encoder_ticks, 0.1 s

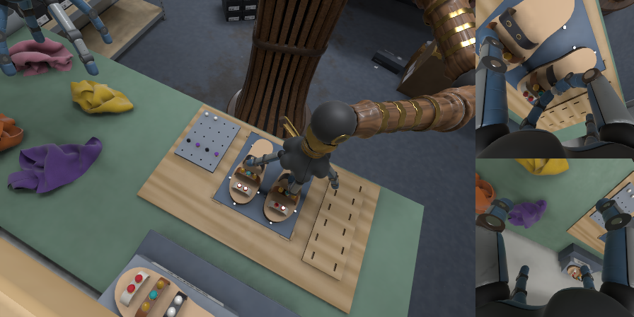R joints 93 92 -68 109 95 -95 -43, 555 -607 350, 28 1 -96, 47 87 14, 195, tips 0 -110 179, 109 0 179, 0 109 179, -109 0 179. L joints 23 79 -85 94 79 -96 63, 681 -5 110, 0 0 -100, -99 13 0, 12, tips 0 15 162, 131 0 170, 0 -16 162, -130 0 170. Torso joints 266. Camera 945 -174 743, -42 0 -91, -13 99 6
3109,3095,1279,3293,3129,972,1555,195,0,-110,179,109,0,179,0,109,179,-109,0,179,2305,2943,1086,3121,2945,955,2766,12,0,15,162,131,0,170,0,-16,162,-130,0,170,266

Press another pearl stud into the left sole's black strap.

3109,3095,1279,3293,3129,972,1555,195,0,-110,179,109,0,179,0,109,179,-109,0,179,2306,2938,1082,3122,2939,958,2765,8,0,13,160,137,0,165,0,-14,161,-129,0,170,266
